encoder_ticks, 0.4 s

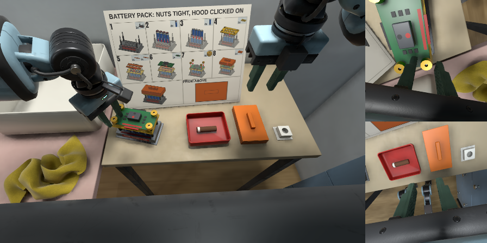R joints 119 45 -76 115 -82 103 70, 447 -193 1021, 1 1 -100, 0 -100 -1, 35. L joints 121 42 -102 113 -91 80 -57, 461 181 893, 1 0 -100, -79 61 0, 31. Torso joints 407. Base. Head -3 58. Camera 183 -4 1298, 53 -3 -84, -5 -100 0
3397,2559,1184,3352,1110,3219,2850,35,3427,2531,885,3331,1015,2961,1395,31,407,0,0,2048,2015,2704

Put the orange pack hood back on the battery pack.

3357,2588,1168,3354,1066,3190,2813,35,3431,2531,889,3332,1021,2966,1394,30,407,0,0,2048,2015,2703
